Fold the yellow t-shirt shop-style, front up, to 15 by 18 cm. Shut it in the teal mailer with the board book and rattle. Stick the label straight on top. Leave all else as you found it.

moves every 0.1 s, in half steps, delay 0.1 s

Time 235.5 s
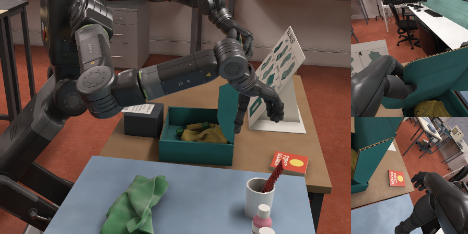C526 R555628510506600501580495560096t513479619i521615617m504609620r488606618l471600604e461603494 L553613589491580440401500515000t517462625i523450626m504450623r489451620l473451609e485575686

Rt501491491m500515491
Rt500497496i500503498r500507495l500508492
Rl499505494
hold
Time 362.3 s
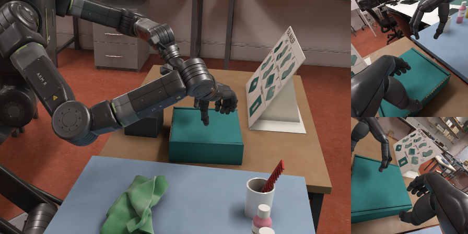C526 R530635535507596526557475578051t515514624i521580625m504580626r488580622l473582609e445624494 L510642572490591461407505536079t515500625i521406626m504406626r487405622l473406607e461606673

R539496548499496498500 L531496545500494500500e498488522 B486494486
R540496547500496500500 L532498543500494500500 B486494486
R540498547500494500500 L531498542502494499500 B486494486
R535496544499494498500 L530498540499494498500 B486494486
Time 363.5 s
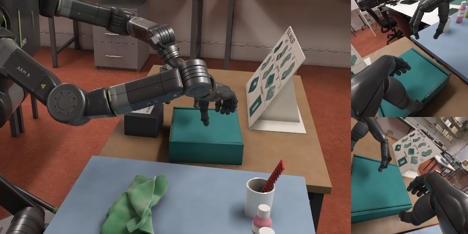C526 R531635535508596526557474578051t515514624i521580625m504580626r488580622l473582609e441615501 L510642572489592461407505537079t515500625i521406626m504406626r487405622l473406607e452604668

L501498504
hold
hold
R497496500
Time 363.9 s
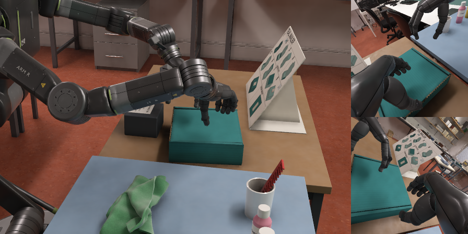C526 R531635536508596526557474578051t515514624i521580625m504580626r488580622l473582609e441614501 L510642572489592461407505537079t515500625i521406626m504406626r487405622l473406607e452604668

hold
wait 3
Lt500502500i500497500m500498500r500503500
Lt500506500i501493500m501495500r500520496l501511503
Lt501509499i502493500m501491500r501545478l504539497
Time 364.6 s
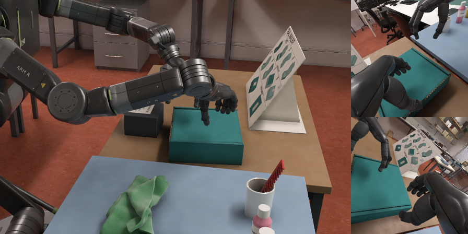C526 R531635535508596526557474578051t515514624i521580625m504580626r488580622l473582609e441614501 L510642572490592461407505537080t514501625i521405626m504406626r487406622l473406607e452604668

Lt501509499i502493499m502490500r503550455l507555474
Lt501506499i502495499m501492500r503533451l505542452
Ll502516456
Ll500501478
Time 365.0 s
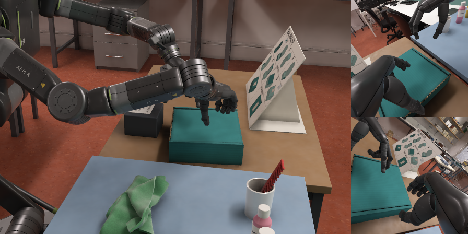C526 R531635535508596526557474578051t515514624i521580625m504580626r488580622l473582609e441614501 L510642572490592461407505537096t515511623i523396625m506395626r490459581l479461585e452604668

Lr500500496l500498494
L497496503t499492501i500504500m500504499r500500498l500499497
L491490508499498496500t499487501i500510500m500509499l500499497
L483484514500498490500t499485501i500511500m500511500
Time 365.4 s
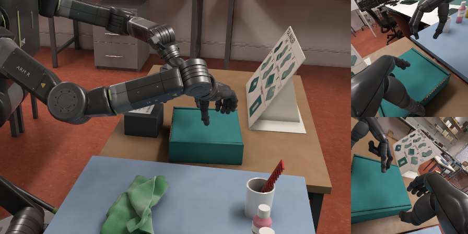C526 R531635535508596526557474578051t515514624i521580625m504580626r488580622l473582609e441614501 L510642572489592461407505537096t516510623i524397625m506394626r490460567l479461562e452604668

L475478520502496486500t500488500m500513500
L469472525502496483500t500488500i500508499m500513500
L466472528502496483500t500486500i500511500m500512500
L463474527503496482500t500486500i500513500m500512500
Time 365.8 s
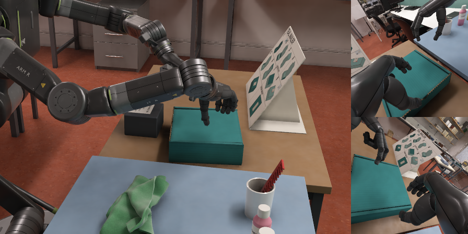C526 R531635535508596526557474578051t515514624i521580625m504580626r488580622l473582609e441614501 L506638576499592462407514535069t515493624i524409625m506410625r490460566l479461560e449604675

L462478526502496480500t500489500i500513500m501512500
L460484524502494480500t500498500i500511500m501512500
L460490524502494480500t500498500i500505500m500505500
L459494523501494479500t500498500i500504500m500504500
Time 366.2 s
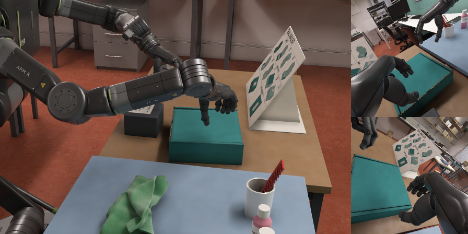C526 R531635535508596526557474578051t515514624i521580625m504580626r488580622l473582609e441614501 L498633582515592464409527531039t515480625i524426625m507426625r490460566l479461560e444607683

L458496524501494479500t500496500r500500499e476518527
L456500522501492479500t500501500i500501500m500501500r500499500e476522524
L458500524500492477500t500497500i500501500m500502500e474526521
L456502522500492477500t500499500m500501500
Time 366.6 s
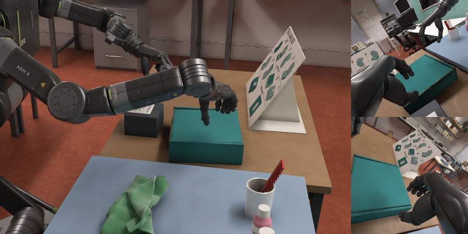C526 R531635535508596526557474578051t515514624i521580625m504580626r488580622l473582609e441614501 L491633586529589465412540527035t515478625i524429625m506428625r490460566l479461560e440610687

L455500521500492477500t500499500
L454500519500492477500
L454500519500492477500
L454502516501492476500r500501500
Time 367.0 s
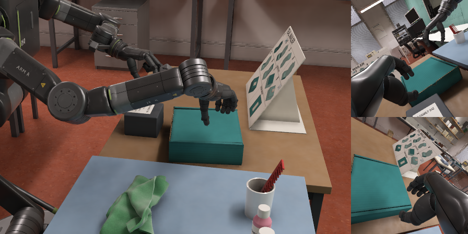C526 R531635535508596526557474578051t515514624i521580625m504580626r488580622l473582609e441614501 L483633591546583467419554522033t515478625i524429625m506429625r490459566l479461560e434617691

L457502514501492476500e476530502
L458502511500492477500e476530499
L458504508500490477500e473534496
L457506507500490477500e472538491
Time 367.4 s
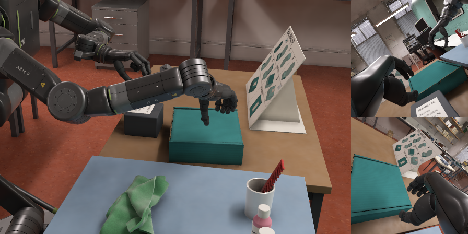C526 R531635535508596526557474578051t515514624i521580625m504580626r488580622l473582609e441614501 L475633594561574470428567518034t515478625i524429625m506429625r490460566l479461560e428623692

L458510505498490476500
L459516507498492476500
L462518507500492477500
L461522506500490477500
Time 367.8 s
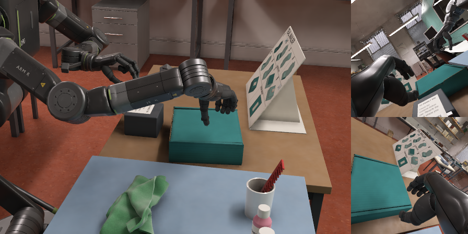C526 R531635535508596526557474578051t515514624i521580625m504580626r488580622l473582609e441614501 L466635595575561475440579512034t515478625i524429625m506429625r490460566l479461560e420633690

L463524504498490478500
L463526504500492477500e476526489
L465526505498492476500
L465528505498492476500
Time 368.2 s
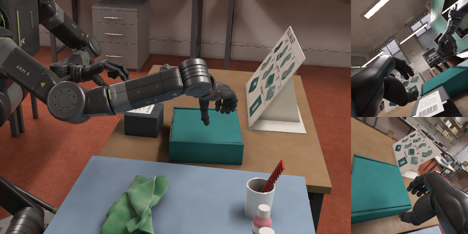C526 R531635535508596526557474578051t515514624i521580625m504580626r488580622l473582609e441614501 L460639596584550479451587509034t515478625i524429625m506429625r490460566l479461560e415638688

L465534505497494477500
L465540505497494477500
L473544504497494477500
L478544502498494478500e488518479
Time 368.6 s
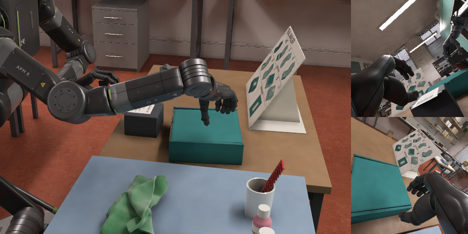C526 R531635535508596526557474578051t515514624i521580625m504580626r488580622l473582609e441614501 L453646598593534483467594505034t515478625i524429625m506429625r490460566l479461560e410643685

L490542500498496481500
L499538498499498486500
L506530498500500490500
L506522498499500493500
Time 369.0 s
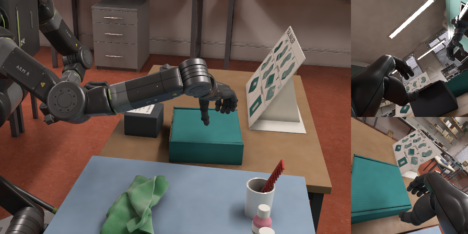C526 R531635535508596526557474578051t515514624i521580625m504580626r488580622l473582609e441614501 L451655598597520485480598503034t515478625i524429625m506429625r490460566l479461560e408646681

hold
hold
L500498503
hold
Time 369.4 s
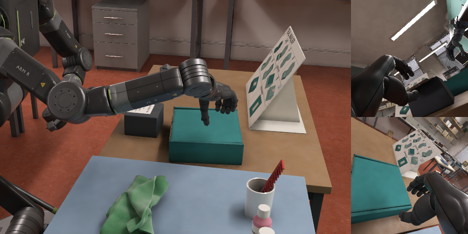C526 R531635535508596526557474578051t515514624i521580625m504580626r488580622l473582609e441614501 L452657597597517485483599503034t515478625i524429625m506429625r490460566l479461560e408647679

hold
hold
L500498500
L504498499
L507500499
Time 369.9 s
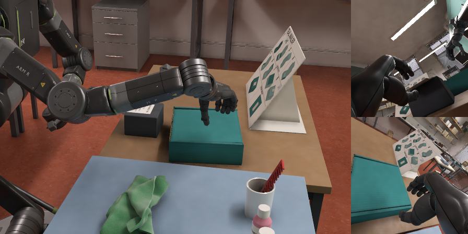C526 R531635535508596526557474578051t515514624i521580625m504580626r488580622l473582609e441614501 L452657597597517485483598503034t515478625i524429625m506429625r490460566l479461560e408647679

L510500500
L512498498
L513498497
L514498499
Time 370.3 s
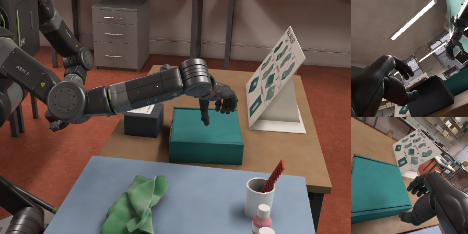C526 R531635535508596526557474578051t515514624i521580625m504580626r488580622l473582609e441614501 L455658597597517485483598503034t515478625i524429625m506429625r490460566l479461560e408647679

L514498499
L512498498
L510498500
L507498499
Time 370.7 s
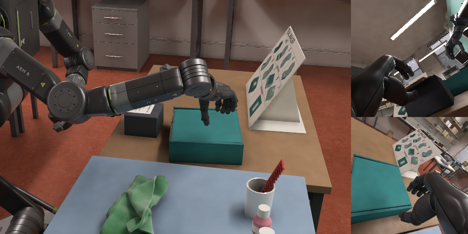C526 R531635535508596526557474578051t515514624i521580625m504580626r488580622l473582609e441614501 L458658596597517485483599503034t515478625i524429625m506429625r490460566l479461560e410647678

L506500501
L503500500
L500498500
hold
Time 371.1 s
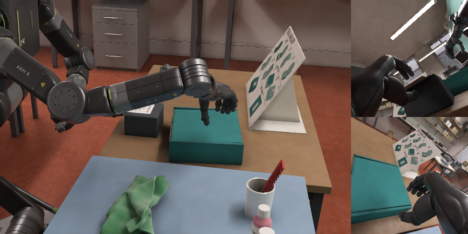C526 R531635535508596526557474578051t515514624i521580625m504580626r488580622l473582609e441614501 L459658596597517485483598503034t515478625i524429625m506429625r490460566l479461560e410646678

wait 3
Lt500497500i500502500m500503500
Lt500494500i500505500m500505500
hold
Lt500495500i500505500m500505500
Lt500495500i500505500m500505500
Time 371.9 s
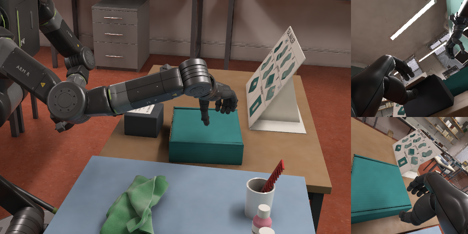C526 R531635535508596526557474578051t515514624i521580625m504580626r488580622l473582609e441614501 L459658596597517485483598503025t515473625i524433625m506433625r490460566l479461560e410646678

Lt500495500i500505500m500505500
Lt500495500i500505500m500505500
Lt500495500i500505500m500505500
Lt500495500i500505500m500505500
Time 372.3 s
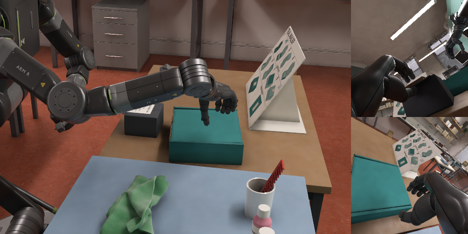C526 R531635535508596526557474578051t515514624i521580625m504580626r488580622l473582609e441614501 L459658596597517485483598503012t515467625i524439625m506440625r490460566l479461560e410646678

Lt500495500i500505500m500505500
Lt500495500i500505500m500505500
Lt500495500i500505500m500505500
Lt500495500i500505500m500505500
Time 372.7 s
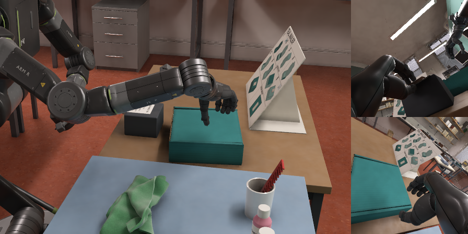C526 R531635535508596526557474578051t515514624i521580625m504580626r488580622l473582609e441614501 L459658596597517485483598503001t515461625i524445626m506446625r490460566l479461560e410646678

Lt500495498i499503499m500503499
Lt501491496i499504498m499504497r500500498l500500498
Lt501487495i498505498m499505497r500500497l501500497
Lt501488496i499505498m499505497
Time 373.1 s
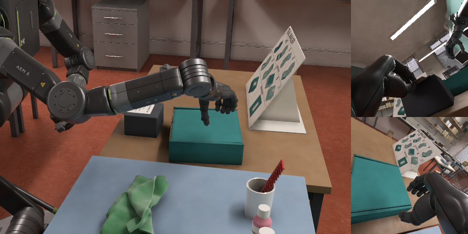C526 R531635535508596526557474578051t515514624i521580625m504580626r488580622l473582609e441614501 L459658596597517485483598503000t515460625i524447626m507447626r490460566l479461559e410646678

Lr500500497l501499497
Lr500500497
Ll500500498
Lm500506497r500500497l500500498
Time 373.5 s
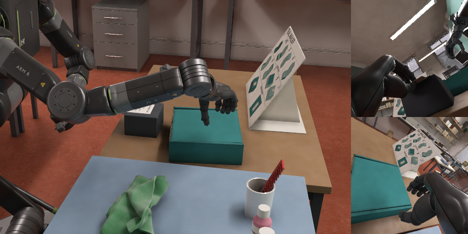C526 R531635535508596526557474578051t515514624i521580625m504580626r488580622l473582609e441614501 L459658596597517485483599503000t515459624i524447625m506447625r490460561l479460555e410646678

hold
Lr500499497l500499498
hold
hold
Lr500499498l500499498
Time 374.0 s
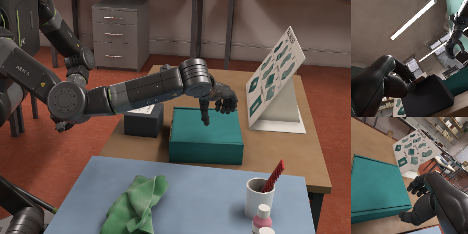C526 R531635535508596526557474578051t515514624i521580625m504580626r488580622l473582609e441614501 L459658596597517485483599503000t515459624i524447625m507447625r490460558l479459553e410646678

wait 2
L496498501r499498499
L494496502
L491494502
L488492502
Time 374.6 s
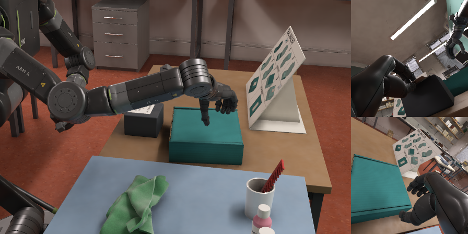C526 R531635535508596526557474578051t515514624i521580625m504580626r488580622l473582609e441614501 L459658596597517485483598503000t515459624i524447625m507447625r490457556l478458551e410646678

L487490503
L498498501
hold
hold
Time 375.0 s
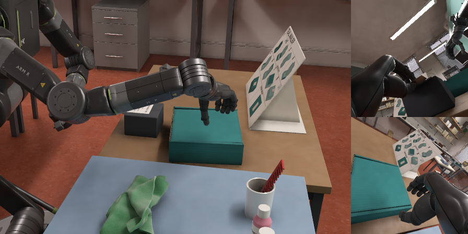C526 R530635535508596526557474578051t515514624i521580625m504580626r488580622l473582609e441614501 L458657596597517485483599503000t515459624i524447625m507447625r490457556l478458551e410646679

hold
hold
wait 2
L498498501501500502500
L500496500501500504500
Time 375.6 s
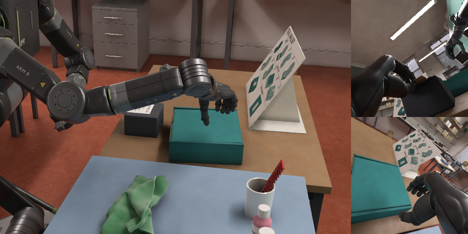C526 R531635535508596526557474578051t515514624i521580625m504580626r488580622l473582609e441614501 L459657596597517485483598503000t515459624i524447625m507447625r490457556l478458551e410646678

L501492502501500507500
L503490500501500507500
L503488500502500509500
L504488499502500512500
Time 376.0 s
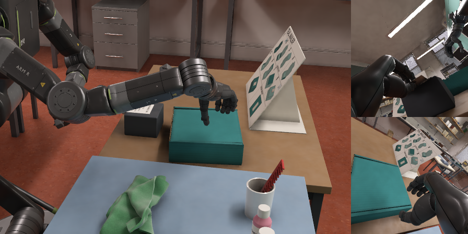C526 R531635535508596526557474578051t515514624i521580625m504580626r488580622l473582609e441614501 L459656596596522485478598504000t515459624i524448625m507447625r490457556l478458551e410646679

L504488499502500512500
L506488501502500512500
L506486501502500512500
L506486501502500512500
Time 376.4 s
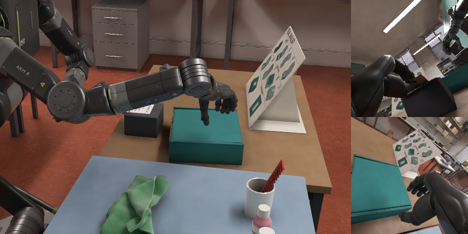C526 R531635535508596526557474578051t515514624i521580625m504580626r488580622l473582609e441614501 L460654596594531486469595505000t515459624i524448625m507447625r490457556l478458551e410645681

L503486500502500512500
L503486500500500510500
L504486499502500509500
L504486499502500509500
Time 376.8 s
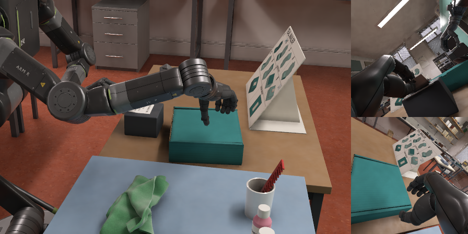C526 R531635535508596526557474578051t515514624i521580625m504580626r488580622l473582609e441614501 L461652596591538486462592506000t515459624i524447625m507447625r490457556l478458551e411644682

L504486499501500507500
L503486500501500507500
L503488500501500507500
L503488500501500507500
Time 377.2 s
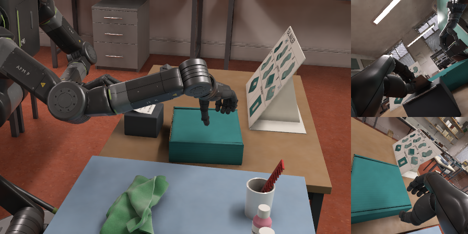C526 R531635535508596526557474578051t515514624i521580625m504580626r488580622l473582609e441614501 L462650596589544487457590507000t515458624i524447625m507447625r490457556l478458551e411643683

L503488500501500507500e511492501
L503486500501500507500
L503486500502500506500
L503486500502500506500
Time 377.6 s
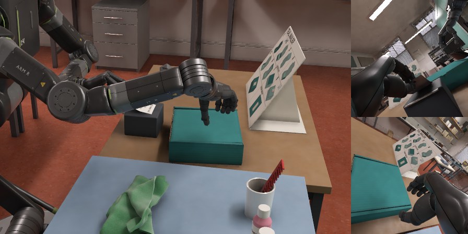C526 R531635535508596526557474578051t515514624i521580625m504580626r488580622l473582609e441613501 L463648596586549487452587507000t515458624i524447625m507447625r490457556l478458551e413642683

L503486500501500504500
L503486500499500506500
L504488499499500506500
L506488501501500504500
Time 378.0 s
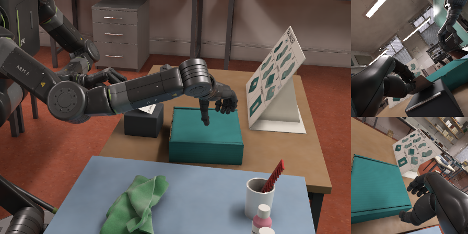C526 R531635535508596526557474578051t515514624i521580625m504580626r488580622l473582609e441614501 L464645595584552487448585508000t515458624i524447625m507447625r490457556l478458551e414641683

L503486500501500504500
L503488500501500504500
L503490500
L503492500501500502500
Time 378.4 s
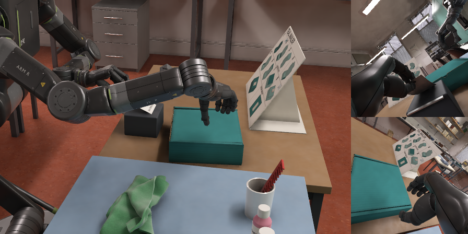C526 R531635535508596526557474578051t515514624i521580625m504580626r488580622l473582609e441614501 L465643595582555488445583508000t515458624i524447625m507447625r490457556l478458551e415641683

hold
hold
hold
hold
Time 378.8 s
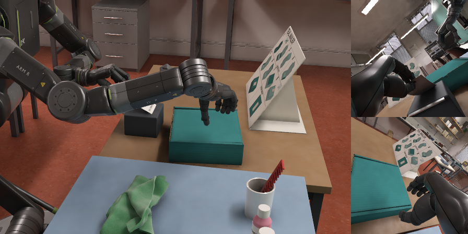C526 R531635535508596526557474578051t515514624i521580625m504580626r488580622l473582609e441614501 L465643595582556488445583509000t515458624i524447625m507447625r490457556l478458551e416641683

hold
L497498500
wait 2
L498490501
L500482500498500501500
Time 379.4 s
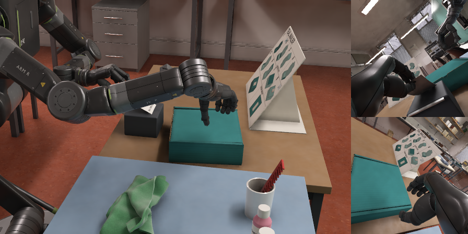C526 R531635535508596526557474578051t515514624i521580625m504580626r488580622l473582609e441614501 L465643595582556488445583509000t515458624i524447625m507447625r490457556l478458551e416641683

L504474499
L509470498
L512466498e522490495
L516466497
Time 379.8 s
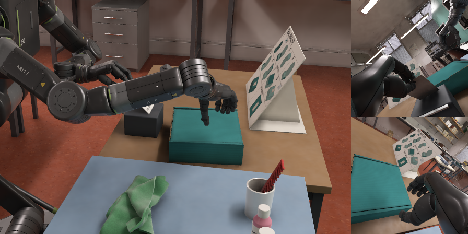C526 R531635535508596526557474578051t515514624i521580625m504580626r488580622l473582609e441614501 L466638595582556488444583508000t515458624i524447625m507447625r490457556l478458551e417640682

L517470496
L519472495
L522474492
L527476489
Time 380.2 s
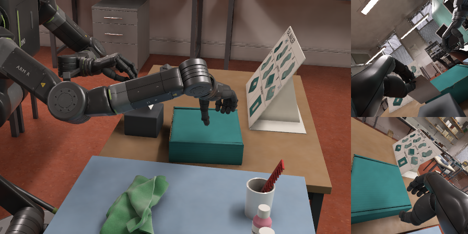C526 R531635535508596526557474578051t515514624i521580625m504580626r488580622l473582609e441614501 L470632594582556488444583508000t515458624i524447625m507447625r490457556l478458551e421638680

L530478486500498500500
L531482485
L533486486t500490496i498506497e523488481
L531490485e523488484
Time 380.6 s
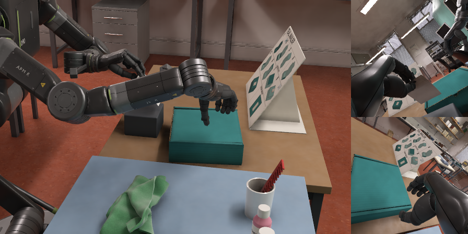C526 R531635535508596526557474578051t515514624i521580625m504580626r488580622l473582609e441614501 L477628591582556488444583508000t515458624i524447625m507447625r490457556l478458551e426637677

L530494486500498500500e519492482
L530496486
L530496486499498498500
L530498483499498498500
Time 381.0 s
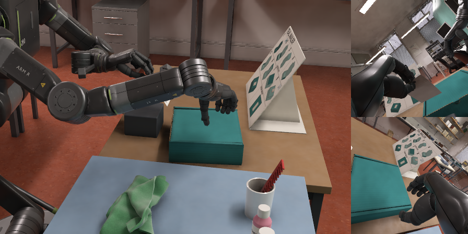C526 R531635535508596526557474578051t515514624i521580625m504580626r488580622l473582609e441614501 L484627588582557489444582507000t515459624i523448625m507447625r490457556l478458551e430635673

L530498483
L530498483500498500500
L532498482500498500500
L532498482500498500500e518490478
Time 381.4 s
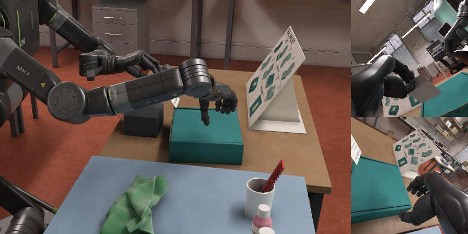C526 R531635535508596526557474578051t515514624i521580625m504580626r488580622l473582609e441614501 L491627584582556490444583506000t515459624i523448625m507448625r490457556l478458551e432635669

L530498483
L530498483500498500500
L530496483
L531496485500498500500t501490497i499505499
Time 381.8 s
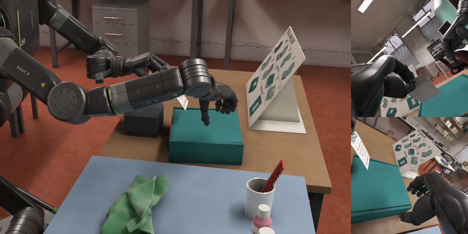C526 R531635535508596526557474578051t515514624i521580625m504580626r488580622l473582609e441614501 L498627580582556492444583506000t515459624i523448625m507448625r490457556l478458551e435634664

L531498485
L533498486499498498500
L531498488e515488480
L531498488500498500500
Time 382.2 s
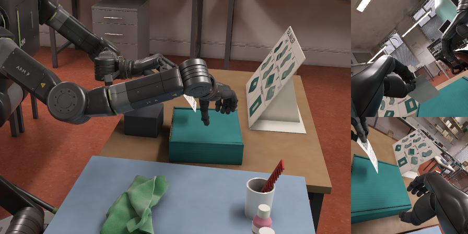C526 R531635535508596526557474578051t515514624i521580625m504580626r488580622l473582609e441614501 L505627577582556493444583505000t515459624i524448626m507448625r490457556l478458551e437633659

L532498489
L532498489
L532500489
L532502489500498500500
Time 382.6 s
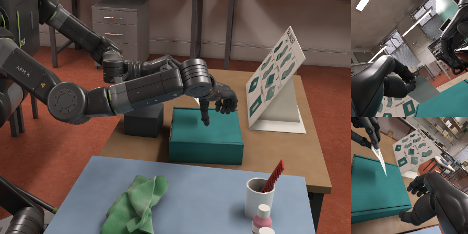C526 R531635535508596526557474578051t515514624i521580625m504580626r488580622l473582609e441614501 L512627574582556493444583504000t515459624i524448626m507448625r490457556l478458551e440630656

L534502491
L534502491
L534502491e512486480
L532502492e512486480
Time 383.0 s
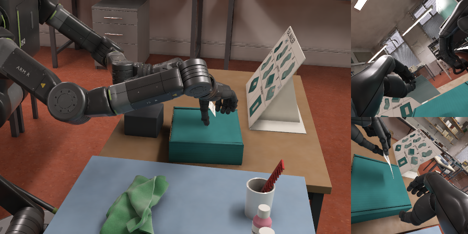C526 R531635535508596526557474578051t515514624i521580625m504580626r488580622l473582609e441614501 L519628571582557494444582504000t515459624i524448626m507448625r490457556l478458551e442629651

L529502492499498498500e509488480
L528502493
L522502495
L516500497
